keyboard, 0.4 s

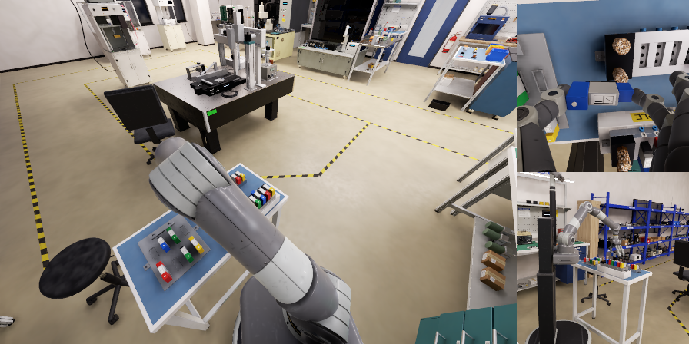R -280 679 506, 4 100 4, 76 -6 65, 80, tips 0 -55 175, 30 98 175, 0 49 177, -30 104 173. Base. Camera 809, 0 72 70, 100 0 0

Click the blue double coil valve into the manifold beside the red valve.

> d40 w56 q39 x14 index 0 -3 1
